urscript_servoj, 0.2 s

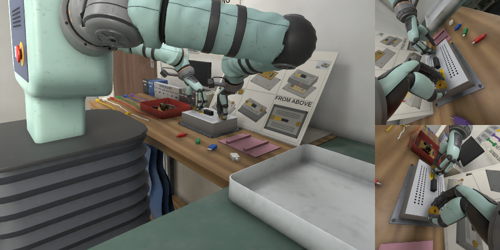R joints 72 54 -76 106 84 -49 23, 478 -73 881, -1 -1 -100, 49 87 -2, 16, tips 13 24 104, 20 52 105, 6 54 105. L joints 72 53 -75 101 101 -49 -4, 479 78 880, 1 2 -100, -27 96 1, 16, tips 12 -26 104, 22 -53 106, 5 -55 105. Torso joints 254. Base. Camera -142 -713 1144, 56 76 -32, 80 -60 -1
servoj([1.2496, 0.9366, -1.3327, 1.8431, 1.4623, -0.8543, 0.4052]) # right
rq_move(204) # right
set_thumb([0.013, 0.024, 0.104]) # right
set_index([0.020, 0.052, 0.105]) # right
set_middle([0.006, 0.054, 0.105]) # right
servoj([1.2483, 0.9274, -1.3155, 1.7544, 1.7556, -0.8637, -0.0695]) # left
rq_move(205) # left
set_thumb([0.012, -0.026, 0.104]) # left
set_index([0.022, -0.053, 0.106]) # left
set_middle([0.005, -0.055, 0.105]) # left
set_torso([0.254])
set_base([0.000, 0.000, 0.0000])

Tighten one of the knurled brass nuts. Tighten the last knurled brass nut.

servoj([1.1612, 0.8917, -1.2551, 1.9754, 1.0813, -1.1797, 1.2297]) # right
rq_move(251) # right
set_thumb([0.014, 0.040, 0.099]) # right
set_index([0.018, 0.044, 0.102]) # right
set_middle([0.005, 0.045, 0.101]) # right
servoj([1.2365, 0.8196, -1.2337, 1.5224, 2.2222, -1.1909, -0.6959]) # left
rq_move(252) # left
set_thumb([0.015, -0.042, 0.098]) # left
set_index([0.019, -0.041, 0.102]) # left
set_middle([0.005, -0.047, 0.101]) # left
set_base([0.000, 0.000, -0.0003])
